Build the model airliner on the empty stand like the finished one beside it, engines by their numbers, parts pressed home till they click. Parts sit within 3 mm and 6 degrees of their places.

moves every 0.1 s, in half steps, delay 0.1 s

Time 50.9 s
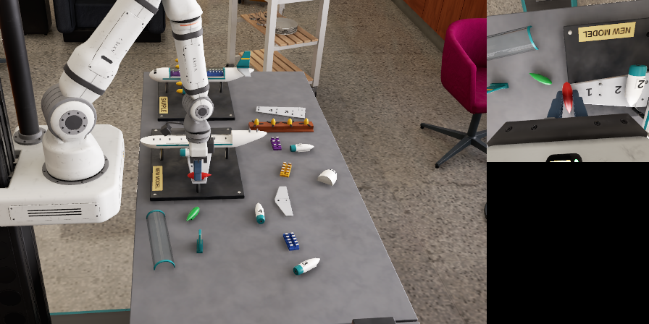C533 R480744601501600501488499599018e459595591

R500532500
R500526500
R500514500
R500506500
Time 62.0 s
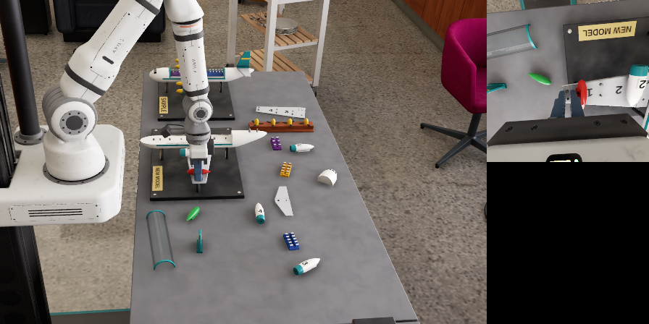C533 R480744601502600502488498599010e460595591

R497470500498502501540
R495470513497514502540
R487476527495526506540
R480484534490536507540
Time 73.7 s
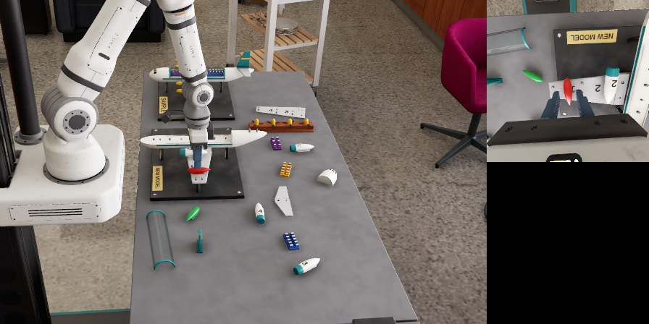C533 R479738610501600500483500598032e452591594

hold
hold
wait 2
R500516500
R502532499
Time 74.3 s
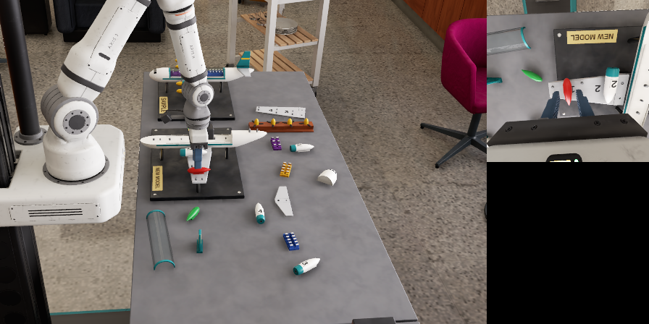C533 R479738610501600500483500598032e452592594

R502536499
R500530500502502499468
R497516500
R499506498500500500500
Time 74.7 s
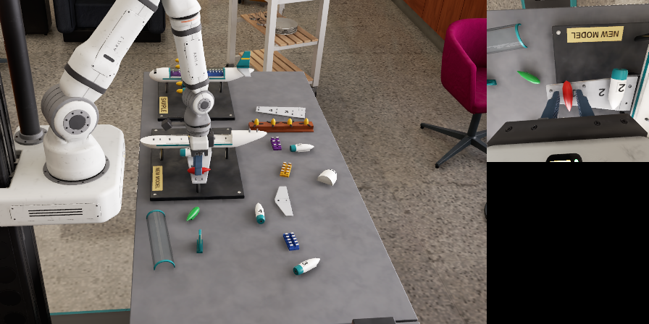C533 R479745610501600501483500599032e458596597

hold
R500500500
hold
hold
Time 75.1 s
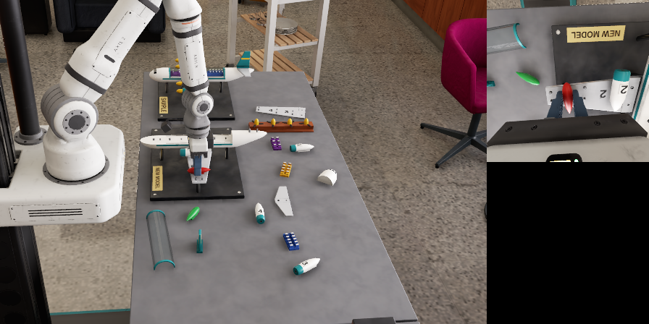C533 R479745610501600501483500599018e458597598

hold
R500482500
R501466494
R503464473500504500500
R505480452500508500500
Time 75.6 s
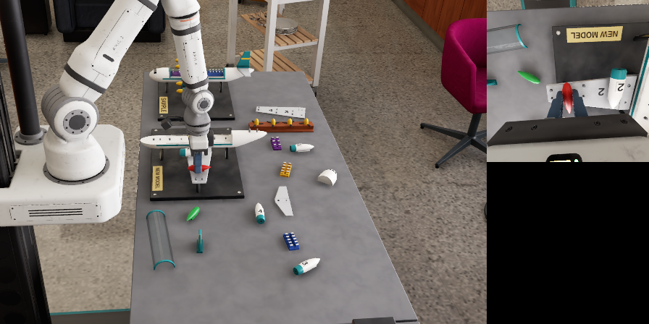C533 R479742609501600501483500599018e456594596

R506502454500508500500
R505516469500506500500
R502516489
hold
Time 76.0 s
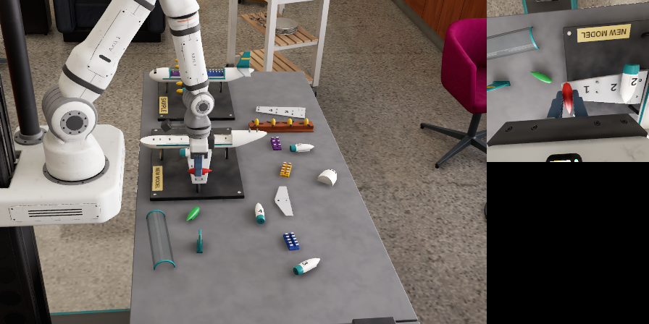C533 R480741601501600501488499599018e457593590

R500500500
hold
hold
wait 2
R499502498
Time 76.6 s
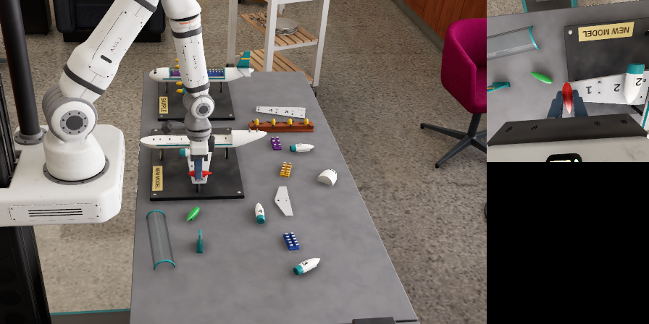C533 R480742601501600501488499599018e458594590

R499506498
R497508500
R498506501
R500506500
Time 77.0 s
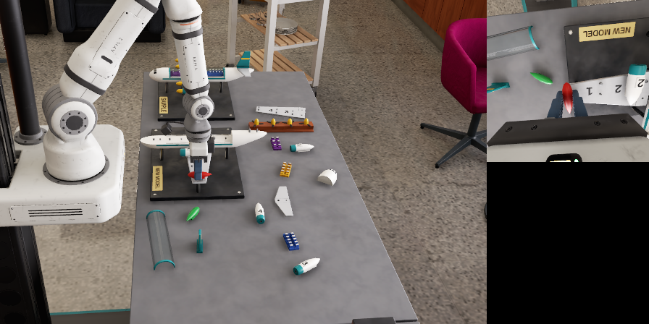C533 R480743601501600501488499599018e459594591

R500506500
R500506500
R500504500
R500508500
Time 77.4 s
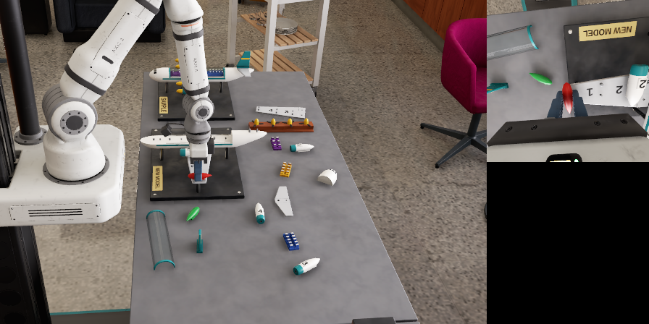C533 R480744601501600501488499599018e460595591

R500508500
hold
R500504500
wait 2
R500512500
R500520500
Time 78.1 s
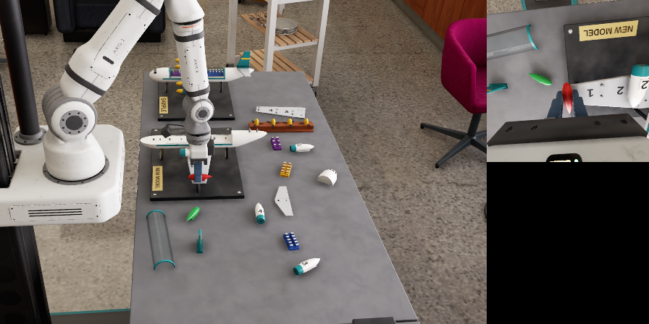C533 R480745601501600501488499599018e460596592

R500528500
R500530500
R500530500
hold
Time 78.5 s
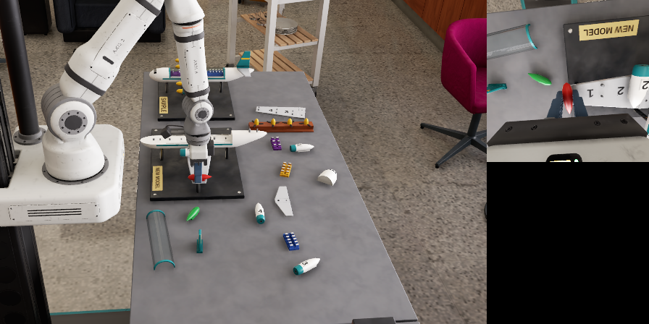C533 R480746601502600501488499599018e461596592

R499516498
R499508498
R499506498
hold
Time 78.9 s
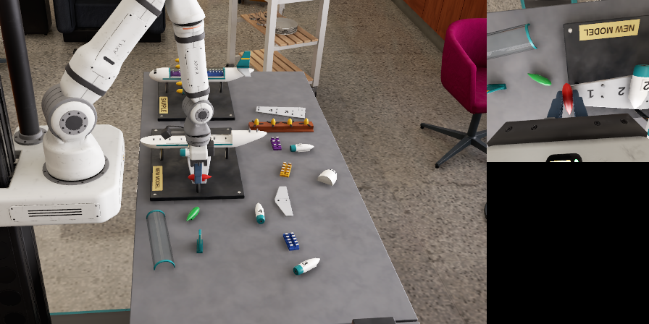C533 R480746601501600501488499599018e461597592

hold
R499500498
R499496498
hold
hold
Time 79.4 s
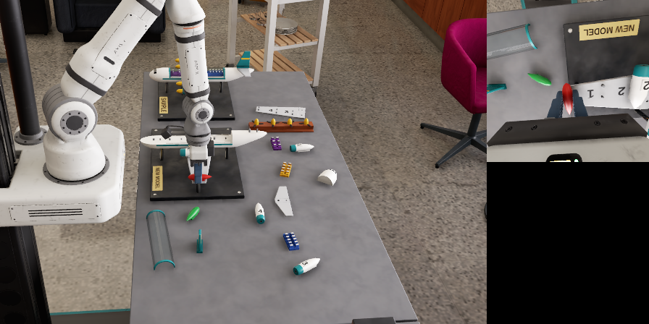C533 R480746601501600501488499599018e461597592

hold
hold
hold
R499496498498500501512
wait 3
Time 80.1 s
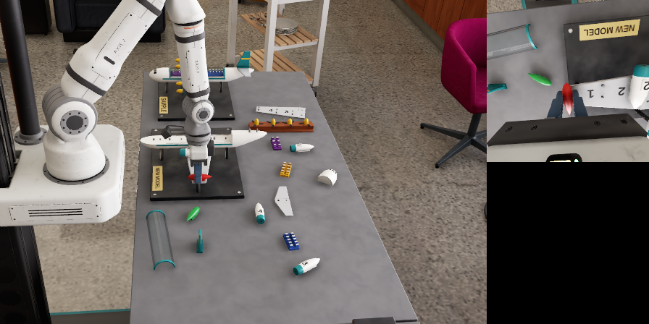C533 R480746601501600500488500599018e461596592

R500500500
hold
hold
hold
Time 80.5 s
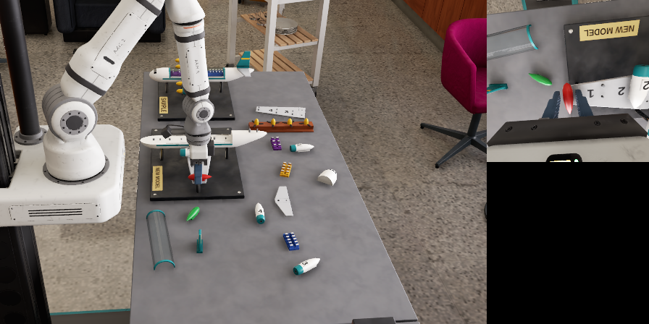C533 R480746601501600500488500599030e461596592

R502476499500500500514
R508456494500506500500
R540450474502528499500
R575460451500552500500
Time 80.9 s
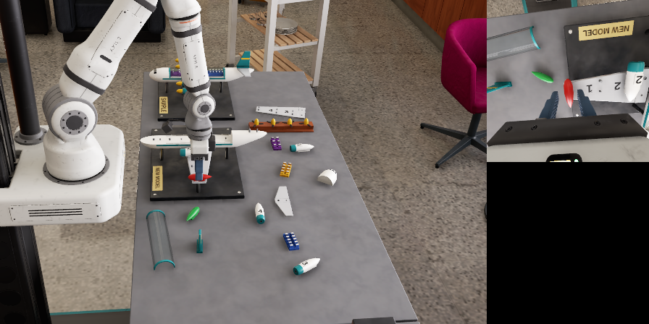C533 R481740600501600500491500600041e457593590

R607478433501570502500
R617490426500580500500
R620500424500584500500
R622506423499582498500
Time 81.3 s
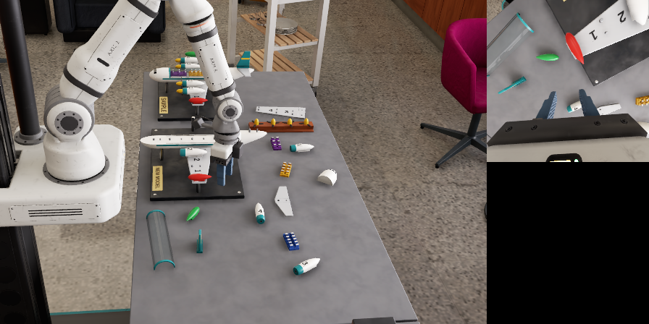C533 R503736587501600501541499591044e461593579

R623514421499580498500
R622522423499578498500
R618534425500572500500
R612546430500564500500
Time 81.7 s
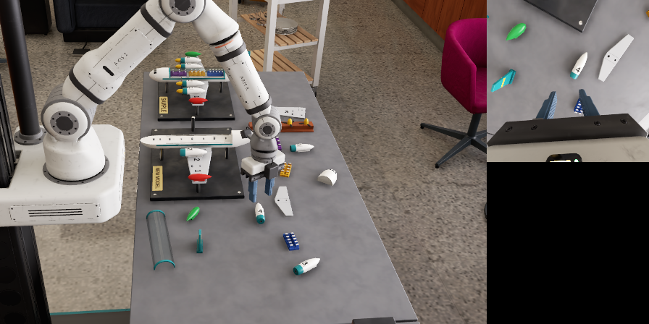C533 R527739571501600501583499556044e473602569

R596564441499550498500
R573578455499536498500
R543576474499522498500
R521560488
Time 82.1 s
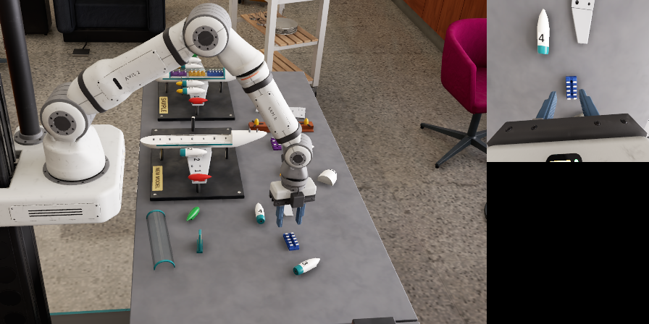C533 R545752559501600501597499526044e487618562

R506534498499502498500
hold
hold
hold
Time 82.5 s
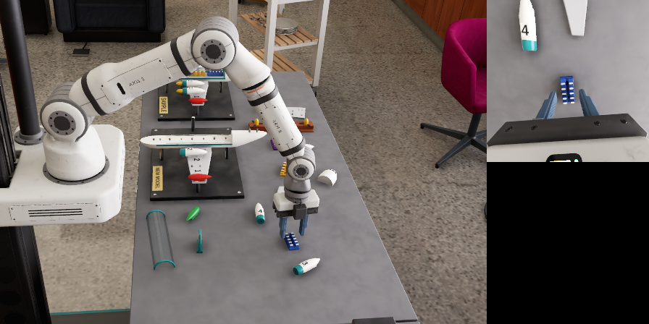C533 R547758558501600500597499523044e491625561

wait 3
R500512500
R500526500
R500530500
R500524500500500500460
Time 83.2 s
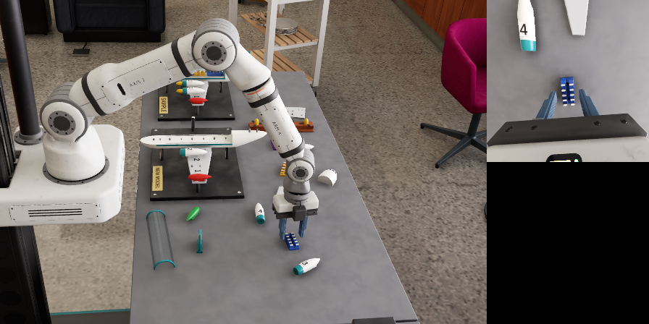C533 R547761559501600500597499523044e492626561

R500512500500500500460
R499506498500500500460
R500500500500500500460
hold
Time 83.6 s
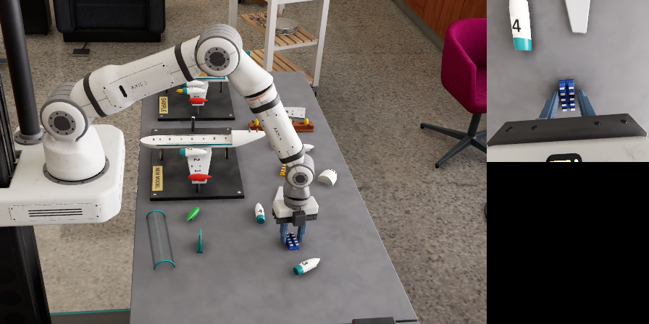C533 R547764559501600500597499523032e493629561

hold
hold
hold
R498476501
R498450504
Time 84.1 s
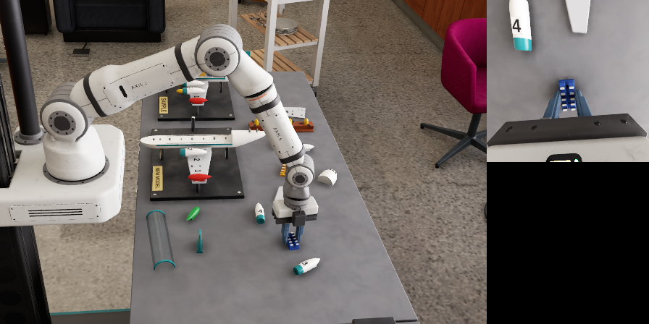C533 R547764559501600500597499523027e493629561

R491418514500494500500
R482400530500488500500
R468394555500480500500
R457400578500472500500
